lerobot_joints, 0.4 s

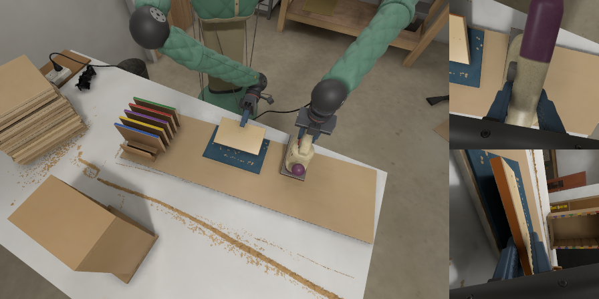R joints 92 5 -132 108 29 -106 -126, 733 24 859, 86 -40 -31, 28 -13 95, 18. L joints 95 38 -103 85 -86 80 -159, 900 222 991, 0 0 -100, 43 90 0, 34. Torso joints 712. Base. Camera 1306 -76 1669, -49 1 -87, 8 100 -3
{"right_j1.pos": 92.5, "right_j2.pos": 5.4, "right_j3.pos": -132.1, "right_j4.pos": 107.9, "right_j5.pos": 28.8, "right_j6.pos": -106.4, "right_j7.pos": -126.3, "right_grip.pos": 17, "left_j1.pos": 94.6, "left_j2.pos": 38.1, "left_j3.pos": -102.5, "left_j4.pos": 85.0, "left_j5.pos": -86.2, "left_j6.pos": 80.5, "left_j7.pos": -159.0, "left_grip.pos": 31, "t1.pos": 712.1, "forward.pos": 0.0, "left.pos": 0.0, "turn_left.pos": 0.0}

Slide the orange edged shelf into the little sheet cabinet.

{"right_j1.pos": 92.6, "right_j2.pos": 5.4, "right_j3.pos": -132.0, "right_j4.pos": 108.1, "right_j5.pos": 28.9, "right_j6.pos": -106.5, "right_j7.pos": -126.3, "right_grip.pos": 6, "left_j1.pos": 94.8, "left_j2.pos": 38.1, "left_j3.pos": -102.4, "left_j4.pos": 85.1, "left_j5.pos": -86.1, "left_j6.pos": 80.8, "left_j7.pos": -159.1, "left_grip.pos": 22, "t1.pos": 712.6, "forward.pos": 0.0, "left.pos": 0.0, "turn_left.pos": 0.0}
